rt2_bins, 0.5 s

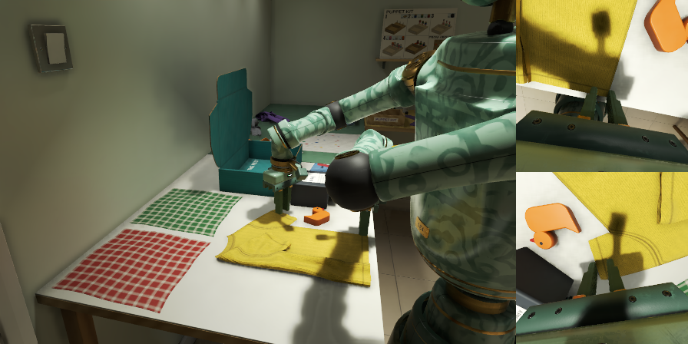R 433 -239 809, -1 -1 -100, 74 68 -1, 19. L 237 -121 811, -1 0 -100, -25 -97 0, 19. Base. Camera 505 646 1266, 0 -93 -37, -100 0 0

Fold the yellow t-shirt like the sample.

0 128 128 126 128 128 128 211 128 128 127 128 128 128 211 128 128 128
